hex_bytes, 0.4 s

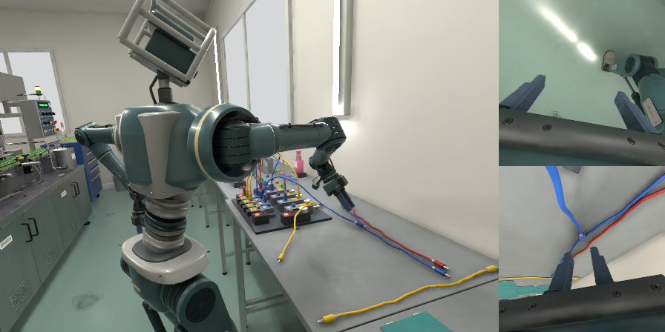R 360 403 969, 48 81 -34, 58 0 81, 28. L -477 541 1070, 1 100 -1, 73 -2 -68, 110. Base. Camera 1332, -1 22 97, 100 6 0

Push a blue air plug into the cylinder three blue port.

8158119208257FF82CBF6800800800800800800000800800800
